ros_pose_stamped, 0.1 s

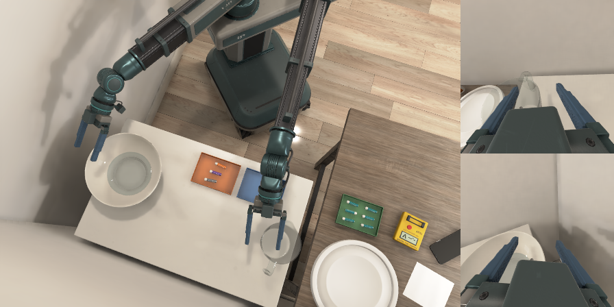R 331 -845 149, 52 -71 -47, -86 -42 -30, 80. L 825 -469 147, 74 -47 -48, -58 -81 -9, 80. Camera 785 -556 1203, -23 11 -97, 43 90 0
right_pose: {position: {x: 0.3306, y: -0.8451, z: 0.1488}, orientation: {x: 0.686, y: -0.516, z: 0.490, w: 0.151}}
right_gripper: {position: 0.0800}
left_pose: {position: {x: 0.8255, y: -0.4685, z: 0.1474}, orientation: {x: 0.812, y: -0.283, z: 0.496, w: 0.119}}
left_gripper: {position: 0.0800}

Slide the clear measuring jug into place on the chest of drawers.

right_pose: {position: {x: 0.3307, y: -0.8451, z: 0.1487}, orientation: {x: 0.686, y: -0.515, z: 0.491, w: 0.151}}
left_pose: {position: {x: 0.8257, y: -0.4691, z: 0.1263}, orientation: {x: 0.836, y: -0.293, z: 0.451, w: 0.106}}
